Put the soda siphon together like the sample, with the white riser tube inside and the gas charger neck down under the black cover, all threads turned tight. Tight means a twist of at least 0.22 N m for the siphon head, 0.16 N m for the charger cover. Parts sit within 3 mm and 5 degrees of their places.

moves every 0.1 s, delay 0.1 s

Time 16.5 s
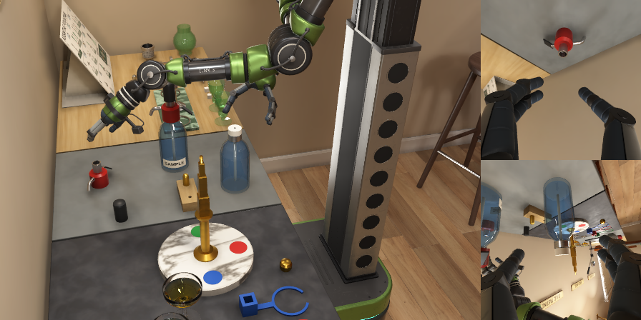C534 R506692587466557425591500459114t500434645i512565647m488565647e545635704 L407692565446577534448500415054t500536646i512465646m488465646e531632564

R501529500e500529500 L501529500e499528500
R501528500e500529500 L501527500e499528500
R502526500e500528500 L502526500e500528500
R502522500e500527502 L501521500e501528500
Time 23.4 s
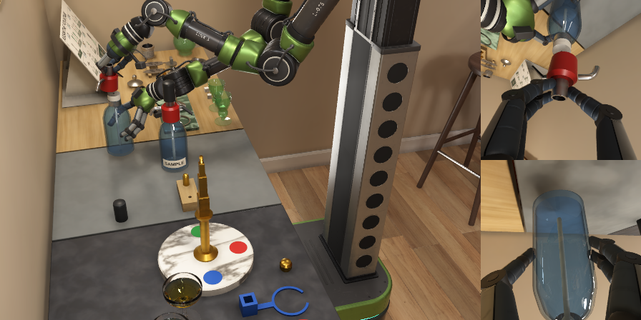C534 R408713608435558451560500420076t500454645i512548647m488547647e527653662 L408662607450577540437500422015t500517644i512484646m488484647e527644576

hold
hold
R501504500
R500510500501500499500 L502499500
R500514500 L501504499499500496500
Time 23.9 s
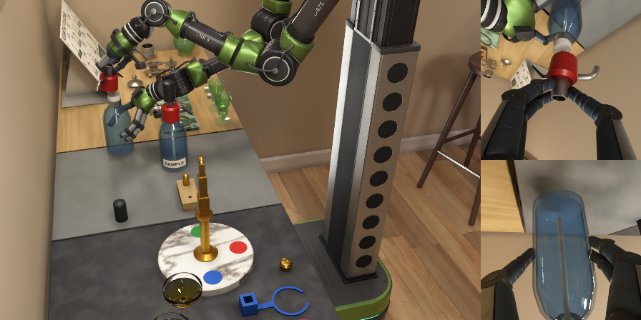C534 R408714608435558451560500420076t500454645i512548647m488547647e526653662 L408662607450577541437500422015t500517644i512484646m488484647e527644576

R500512500 L500509499499501493500
R502508501 L499513499499501490500
L500513500499500489500
L501510500
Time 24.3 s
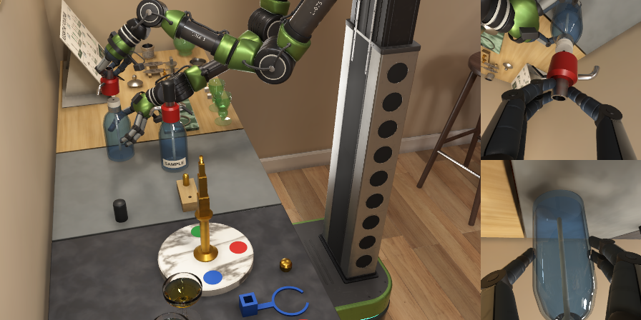C534 R408719608435559451560500420076t500454645i512548647m488547647e524652661 L407665606456580540437504423015t500517644i512484646m488484647e525643577

R502498500
L502501500500500498500
hold
hold
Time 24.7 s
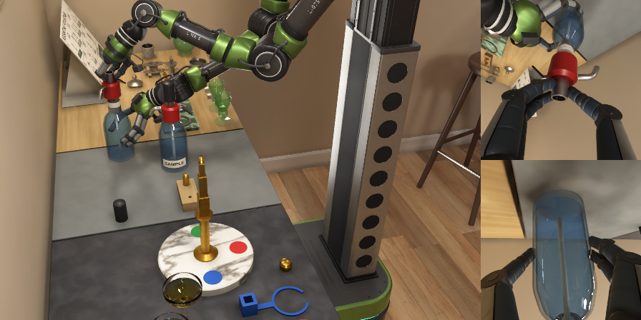C534 R408719608435559451560500420076t500454645i512548647m488547647e524652661 L408668606461583539438507422015t500517644i512484646m488484647e522641577

hold
L502505500
L503512500
L503520500
L502522500
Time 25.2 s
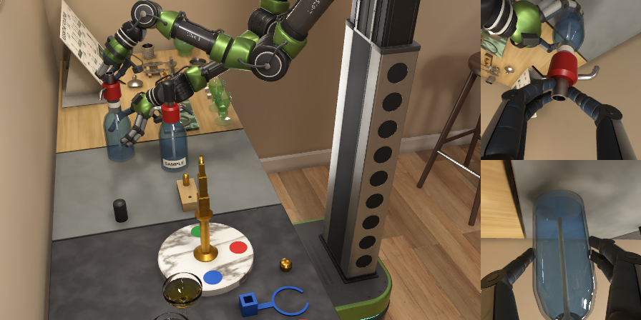C534 R408719608435559451560500420076t500454645i512548647m488547647e524652661 L408669606461583540438508422015t500517644i512484646m488484647e522641577

L502520500
L502515500500502500500
L501509499500508500500
L500504499500517500500
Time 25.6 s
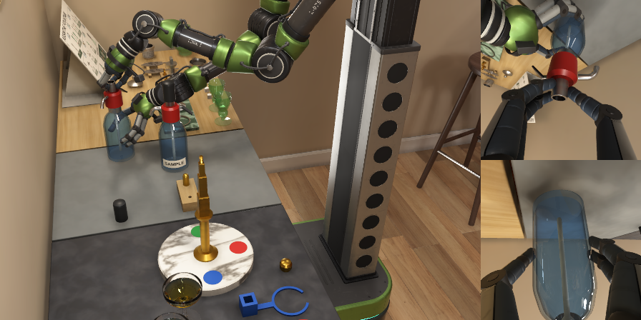C534 R408719608435559451560500420076t500454645i512548647m488547647e524652661 L408676607461583540437508423015t500517644i512484646m488484647e524642577

L499501499500528500500
L499500498500536500500
L498500498500542500500
L498500498500543501500
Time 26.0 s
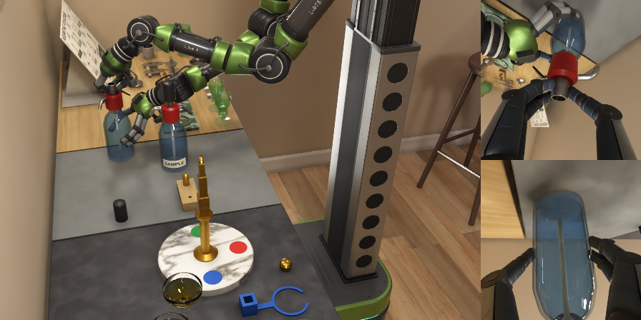C534 R408719608435559451560500420076t500454645i512548647m488547647e524652661 L408677607473584548420508440015t500516644i512484646m488484647e521641574

L498500499500539501500t500476489m500524489
L499499500500533501500
L500499500500522501500
hold
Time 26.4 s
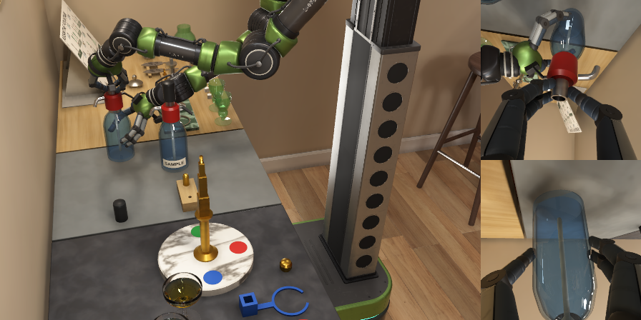C534 R408719608435559451560500420076t500454645i512548647m488547647e524652661 L407677606495584555403508479015t500517644i512484646m488484647e513636571

hold
hold
hold
hold
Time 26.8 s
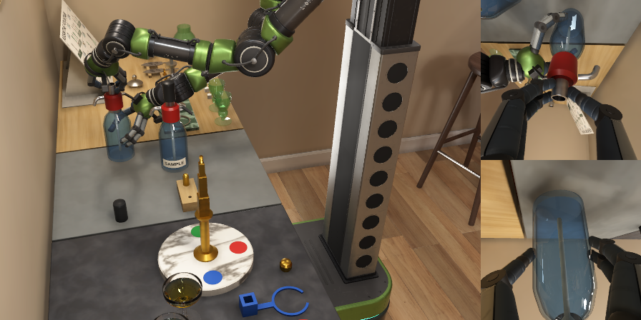C534 R408719608435559451560500420076t500454645i512548647m488547647e524652661 L407677606500584555401507489015t500517644i512484646m488484647e511634570

L502500501t500487495i500509497m500513495
L502500501500499500500t500499500i500501500m500501500
L502500501500497500500t500501500i500499500m500499500
L502500501499493499500t500502500i500497500m500497500
L503500501494481495500t500503500i500496500m500497500
L503499502488467489500t500508500i500491500m500491500
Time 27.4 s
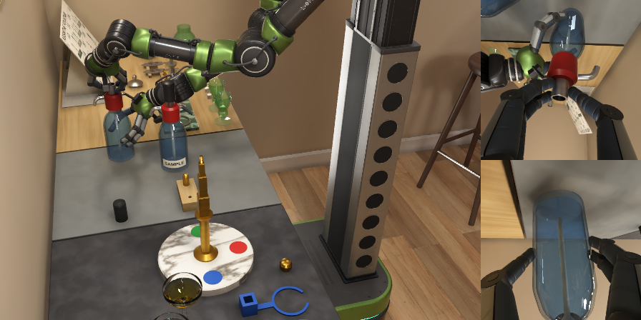C534 R408719608435559451560500420076t500454645i512548647m488547647e524652661 L407677606498584555401508485020t500519645i512483646m488481647e512635571

L502497503484451482500t500510500i500488500
L500496502482440476500t500507500i500490500
L499494501485435471500i500496500
L499494499489433469500i500500501
